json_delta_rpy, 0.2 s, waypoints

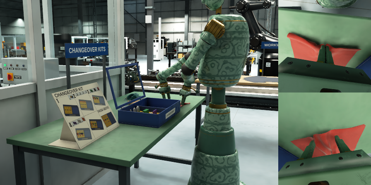R 402 -122 29, -24 6 -97, -24 -97 0, 66. L 277 -106 18, 24 -5 -97, 24 97 1, 2. Base. Camera -100 2101 504, 31 -93 -17, -95 -32 -1

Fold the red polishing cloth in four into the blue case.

{"right": {"position": {"x": -3.5, "y": -1.3, "z": -0.4}, "rotation": {"roll": 0.0, "pitch": 0.1, "yaw": 0.0}, "grip": 0.46}, "left": {"position": {"x": 0.0, "y": 0.1, "z": -0.2}, "grip": 0.01}}
